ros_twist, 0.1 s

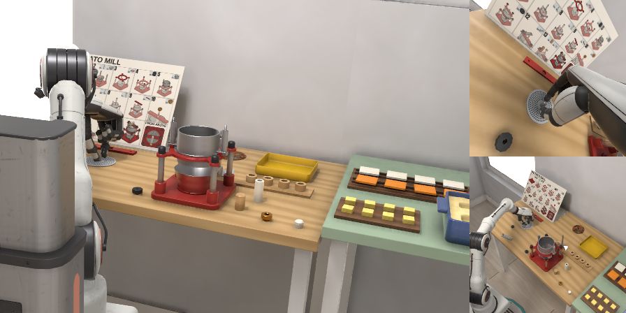R 719 190 27, -2 -15 -99, 97 -26 2, 5, tips 22 48 175, 23 86 176, 9 62 103, -14 57 92, -30 56 83. Base. Camera -944 -441 596, 95 13 -30, 16 -98 8

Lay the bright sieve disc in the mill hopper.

twist: {linear: {x: 0.000, y: 0.000, z: 0.000}, angular: {x: 0.00, y: 0.00, z: 0.00}}
gripper: {position: 0.007}
thumb: {thumb_x: 0.001, thumb_y: 0.015, thumb_z: 0.000}
index: {index_x: 0.003, index_y: -0.002, index_z: 0.011}
middle: {middle_x: 0.000, middle_y: 0.000, middle_z: 0.000}
ring: {ring_x: 0.001, ring_y: -0.001, ring_z: 0.010}
little: {little_x: 0.000, little_y: 0.000, little_z: 0.000}
cmd_vel: {linear: {x: 0.000, y: 0.000}, angular: {z: 0.00}}
